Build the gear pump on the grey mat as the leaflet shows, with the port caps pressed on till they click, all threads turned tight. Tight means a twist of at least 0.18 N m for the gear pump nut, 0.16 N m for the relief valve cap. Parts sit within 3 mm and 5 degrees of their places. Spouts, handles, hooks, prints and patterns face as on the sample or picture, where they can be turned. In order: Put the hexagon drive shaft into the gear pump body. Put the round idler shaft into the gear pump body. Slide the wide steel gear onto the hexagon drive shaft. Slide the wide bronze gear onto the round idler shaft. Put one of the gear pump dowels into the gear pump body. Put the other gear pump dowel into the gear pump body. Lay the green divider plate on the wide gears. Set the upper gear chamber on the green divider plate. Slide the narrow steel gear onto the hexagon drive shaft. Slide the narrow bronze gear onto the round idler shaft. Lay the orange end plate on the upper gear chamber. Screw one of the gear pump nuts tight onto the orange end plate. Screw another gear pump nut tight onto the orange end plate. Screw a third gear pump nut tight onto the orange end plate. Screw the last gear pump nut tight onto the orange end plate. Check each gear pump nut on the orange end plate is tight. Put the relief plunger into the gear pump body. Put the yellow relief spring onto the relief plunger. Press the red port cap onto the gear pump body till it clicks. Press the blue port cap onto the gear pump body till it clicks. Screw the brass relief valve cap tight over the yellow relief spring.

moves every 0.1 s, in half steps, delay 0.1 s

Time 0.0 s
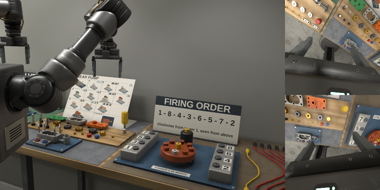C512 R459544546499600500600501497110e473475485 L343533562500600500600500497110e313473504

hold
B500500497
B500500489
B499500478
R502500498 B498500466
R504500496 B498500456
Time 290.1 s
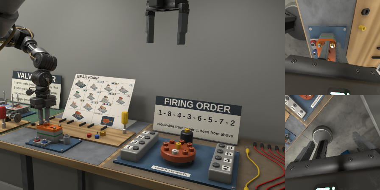C512 R514501420499600501561501421110e477433370 L384602539500600500558500581020e346502575

hold
hold
hold
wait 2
L500498500500514500500
L500498500500528500500
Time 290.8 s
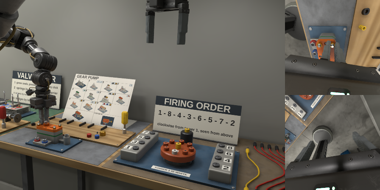C512 R514501420499600501561501421110e477433370 L384602539500600500558500581012e346502575

L500498500500538500500e504490502
L500498500500536500500
L500498500500530500500
L500498500500522500500
L500498500500516500500
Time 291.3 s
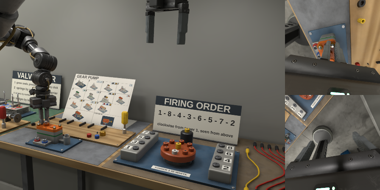C512 R514501420499600501561501421110e477433370 L384602539500600500575500566012e346501575

L500498500500514500500
L500498500500514500500
L500498500500514500500
hold
L500498500500506500500
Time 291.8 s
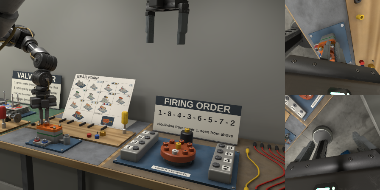C512 R514501420499600501561501421110e477433370 L384602539500600500581500558013e346501575

hold
hold
L500500500500502500510
L500500500500502500504
hold
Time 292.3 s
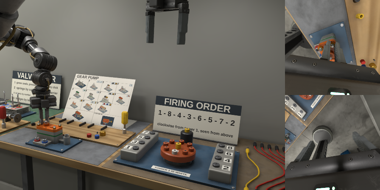C512 R514501420499600501561501421110e477433370 L384602539500600500583500556016e346501575

hold
L498496500
L498484500
L500468498500498500500
L509458493502492500500
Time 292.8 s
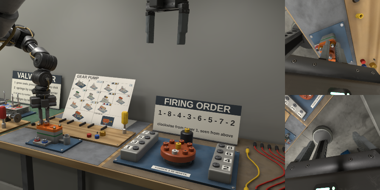C512 R514501420499600500561501421110e477433370 L384601539500600500584500555017e346500575

L517456483500482500503
L530464472500472500500
L539478463500462500500
L543492459500458500500
L544500457500456500500
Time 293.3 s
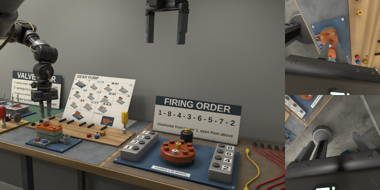C512 R514501419499600500561501421110e477433370 L388592534500600500573500568020e352495574

L543506459500456500500e570500477
L541512459500458500500
L539516463500460500500
L533520466500466500500
L526520476500474498500
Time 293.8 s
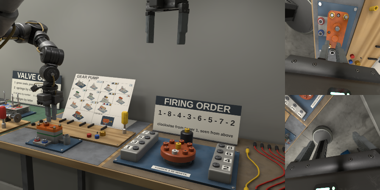C512 R514501420499600500561501421110e477433369 L398594526500600500549500587020e368496568

L517520483500482498500
hold
hold
L500500500500500500500
hold
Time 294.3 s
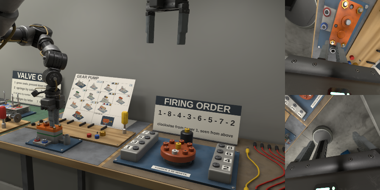C512 R514501420499600500561501421110e477433369 L402597521500600500534500594020e373499566

hold
hold
L498508500500496500500
L498516500500494500500
L498522500500494500500
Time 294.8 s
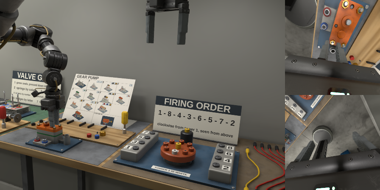C512 R514501419499600501561501421110e477433369 L402598521500600500532500595020e373499566

L500520500
L500514500
hold
hold
L498498500500500500480
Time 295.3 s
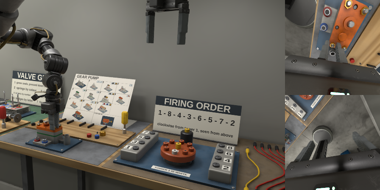C512 R514501420499600501561501421110e477433369 L402602521500600500531500595020e374503566

hold
hold
hold
L500500500
hold
hold
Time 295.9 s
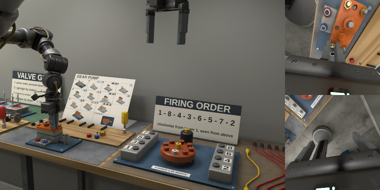C512 R514501420499600500561501421110e477433369 L402602521500600500531500595012e373503566

hold
hold
L500500500500514500500
L500500500500530500500
L500500500500540500500
L500500500500540500500
